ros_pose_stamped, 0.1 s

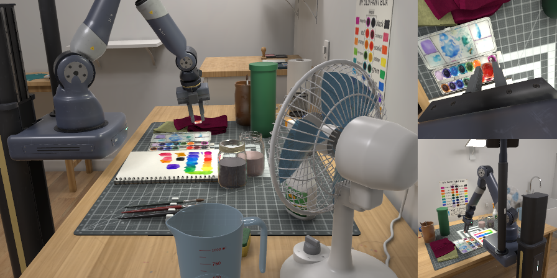R 406 203 109, 10 23 -97, 99 6 12, 24. Base. Camera 540 -1226 488, -6 95 -31, 100 6 -4
pose: {position: {x: 0.4060, y: 0.2032, z: 0.1086}, orientation: {x: -0.675, y: -0.727, z: -0.121, w: 0.042}}
gripper: {position: 0.0244}
base: {forward: 0.0000, left: 0.0000, turn_left: 0.000}

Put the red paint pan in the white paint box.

pose: {position: {x: 0.4012, y: 0.2070, z: 0.0570}, orientation: {x: -0.677, y: -0.725, z: -0.121, w: 0.037}}
gripper: {position: 0.0194}
base: {forward: 0.0001, left: 0.0001, turn_left: 0.000}
